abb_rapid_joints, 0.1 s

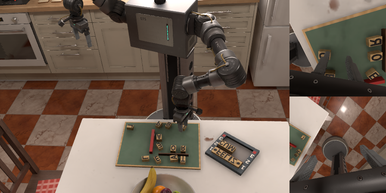R joints 156 42 -125 129 -72 45 -171, 371 -300 1191, 0 0 -100, -34 -94 0, 110. L joints 90 41 -117 120 -67 -13 70, 416 280 821, 0 1 -100, 99 -11 0, 41. Torso joints 732. Camera 1389 721 1999, -62 -42 -66, -48 87 -10
T_ROB_R: MoveAbsJ [156.5,41.9,-124.9,129.2,-72.1,44.6,-170.6], vmax, fine, tool0;
T_ROB_R: g_MoveTo 110.0;
T_ROB_L: MoveAbsJ [89.7,41.0,-116.6,120.1,-66.8,-13.4,70.0], vmax, fine, tool0;
T_ROB_L: g_MoveTo 40.9;
Set_torso [731.9];

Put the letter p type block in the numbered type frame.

T_ROB_R: MoveAbsJ [156.6,41.9,-124.9,129.1,-72.2,44.8,-170.8], vmax, fine, tool0;
T_ROB_L: MoveAbsJ [88.0,30.1,-114.2,118.9,-68.6,-13.3,82.1], vmax, fine, tool0;
